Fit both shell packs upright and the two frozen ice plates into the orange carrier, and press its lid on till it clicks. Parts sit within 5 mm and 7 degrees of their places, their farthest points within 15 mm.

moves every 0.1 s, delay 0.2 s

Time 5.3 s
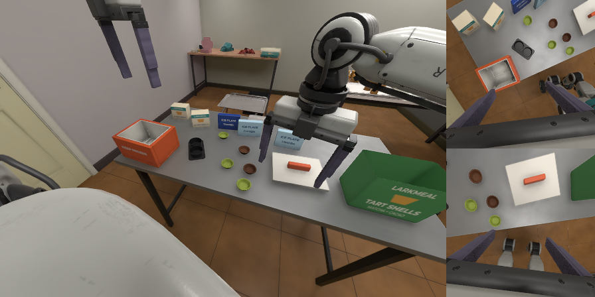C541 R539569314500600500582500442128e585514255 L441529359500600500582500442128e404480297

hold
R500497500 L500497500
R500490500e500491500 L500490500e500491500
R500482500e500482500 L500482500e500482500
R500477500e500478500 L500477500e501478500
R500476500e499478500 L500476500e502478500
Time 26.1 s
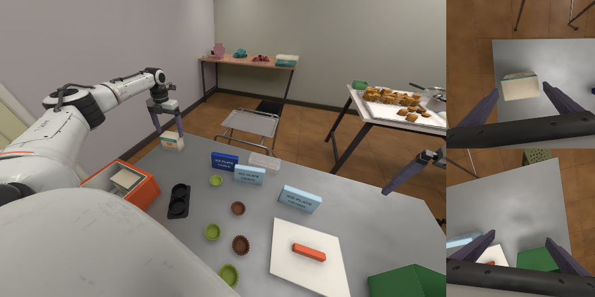C541 R618583295500600500569500428128e616525220 L432607403499600500596501472111e413536331

L500508500
hold
hold
L500500500500500500480
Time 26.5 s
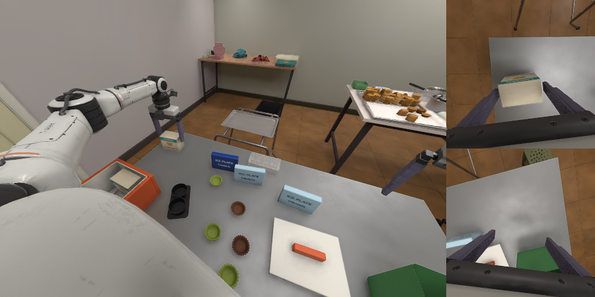C541 R618583295500600500569500428128e616525220 L432612403499600500596501472111e413539331

hold
hold
hold
hold
hold
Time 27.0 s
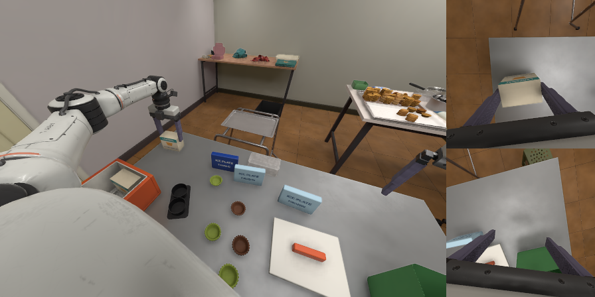C541 R618583295500600500569500428128e616525220 L432612403499600500596501472094e413539331

L500491500
L500480500
L500464500
L499451498
L498445491
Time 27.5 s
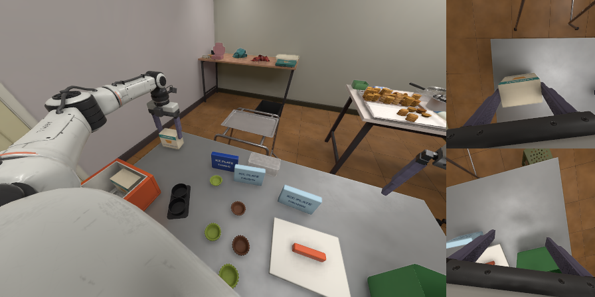C541 R618583295500600500569500428128e617525220 L432606403499600500596501472094e413538331

L495446482e483482490
L489456467500502499500
L484468453500503499500
L480481444499503500500
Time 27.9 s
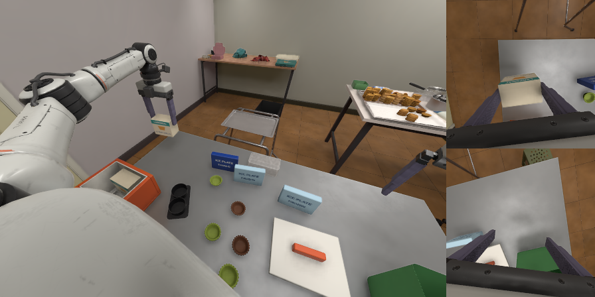C541 R618583295500600500569500428128e616525220 L430583398499600500596501472094e408531328

L480492441499504500500
L481498439499504500500
L480499438499504500500
L480500439499504499500e471512451
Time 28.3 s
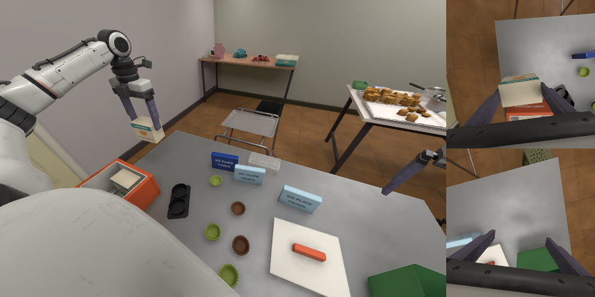C541 R618583295500600500569500428128e616525220 L422576373499600501594501467094e389532313

L480501439498504499500e474507450
L480502439498504499500e476497443
Re500499501 L480501439499504500500e481484435
L482502443499504500500e487479432
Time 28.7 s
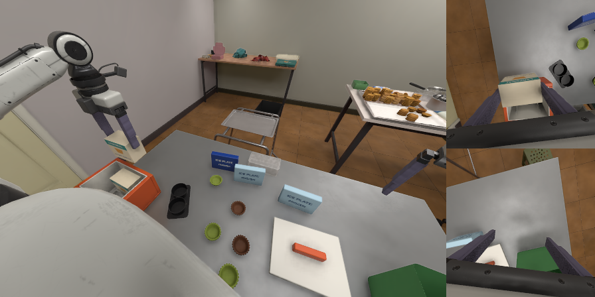C541 R618583295500600500569500428128e616525220 L413576346500600501592501461094e375536291

L484504450499503500500e496475438
L489506464499502500500e501478452
L493507479e502489471
L497505491499501500500e501496488
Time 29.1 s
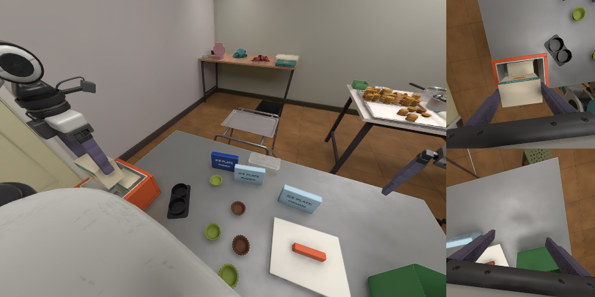C541 R618583295500600500569500428128e616525220 L405578323499600501590501457094e369528262

hold
hold
hold
L500505501
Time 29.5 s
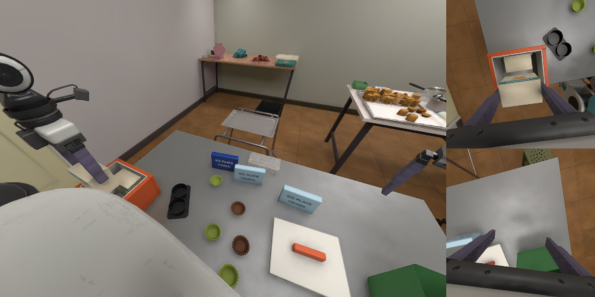C541 R618583295500600500569500428128e617525220 L404580319499600501590501455094e370525253

L500513502
L500519501
L500523499
L499526499
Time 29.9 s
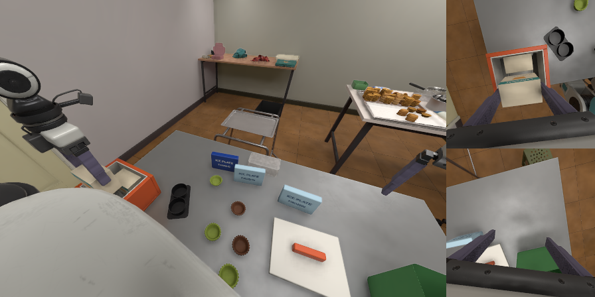C541 R618583295500600500569500428128e617525220 L404584320499600500590501456094e370525254

L499528499e500506499
L499529499
L500528499500500500500
L500523499
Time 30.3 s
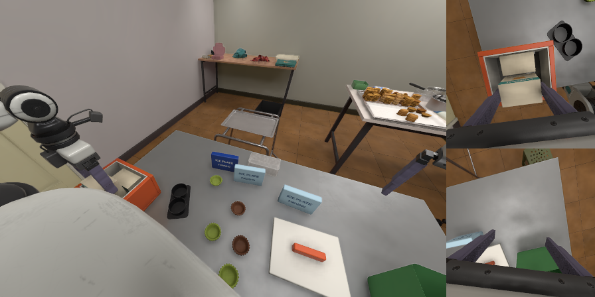C541 R618583295500600500569500428128e617525220 L404596319499600500590501456094e370526253

L500518500
L500514500
L500511500500500500511
L500506500
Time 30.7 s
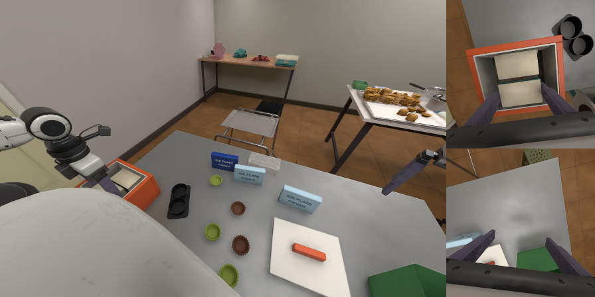C541 R618583295500600500569500428128e617525220 L404607319499600500590500456094e370526254

hold
hold
hold
hold
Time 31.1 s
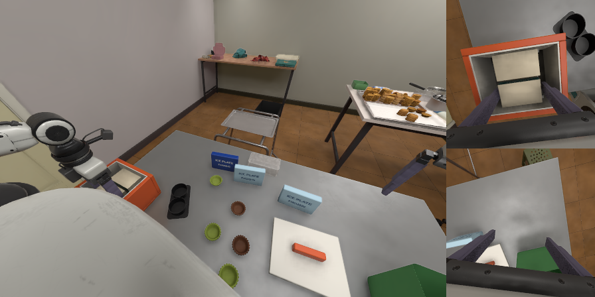C541 R618583295500600500569500428128e616525220 L404609319499600500590501456105e369526254

L500491500
L500481500e500500495
L500469500e500501495
L504462501e500499500
L518465503499502500500e499498515
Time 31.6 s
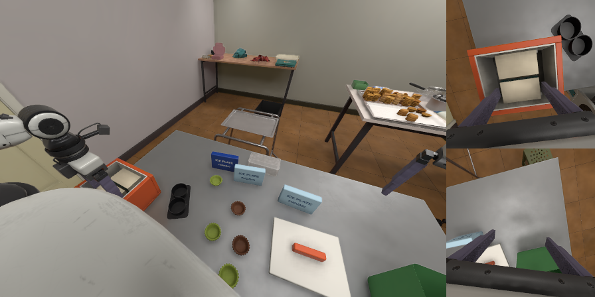C541 R618583295500600500569500428128e616525220 L404600319499600500590501456105e370526253

L534474506499504500497
L549484509500508500500
L558492510500512500500
L562497510500515499500
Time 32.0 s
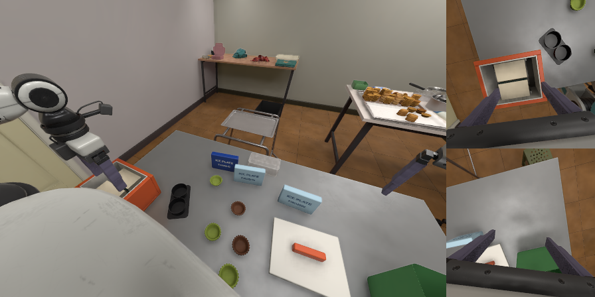C541 R618583295500600500569500428128e616525220 L414589321499600500588501452105e369526259

L563500510500517499494
L563501509500518499500
L563500508500518499496
L563500506500518499500
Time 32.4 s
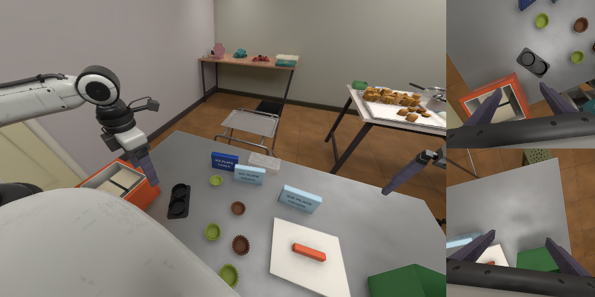C541 R618583295500600500569500428128e617525220 L442588326499600500574501432096e374527288

L563500505500519499496
L563500503500519499500e558514552
L564500502500518499495e562510544
L564500501500518499500e562507535
